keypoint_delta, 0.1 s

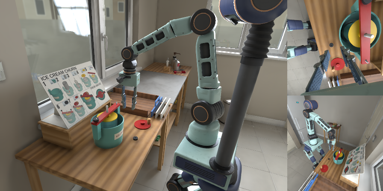R -61 440 870, -1 100 0, -96 -1 27, 39. Base. Camera 687, 2 40 92, 100 -4 0

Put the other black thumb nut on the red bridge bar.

R530534517503500518499500484 B500500500
